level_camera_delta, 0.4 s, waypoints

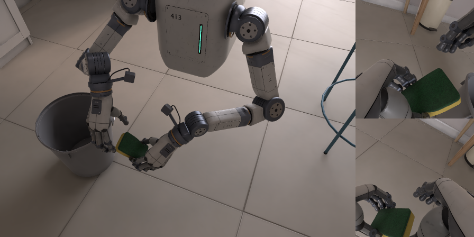R -187 690 496, 28 96 3, -34 13 -93, 82, tips 15 -1 125, 21 95 126, 4 96 125, -12 96 122, -28 97 106. L -140 778 489, -73 58 36, 36 -13 93, 46, tips 16 -12 125, 21 -73 126, 4 -72 125, -13 -67 122, -28 -67 109. Camera 1079, -1 78 63, 100 1 0

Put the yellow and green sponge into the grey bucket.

R511542507500501494497t500501500i500499500m500498500r500499500l501499501 L500500500500500500485t500493500i500503500m500503499r500502500l500500500
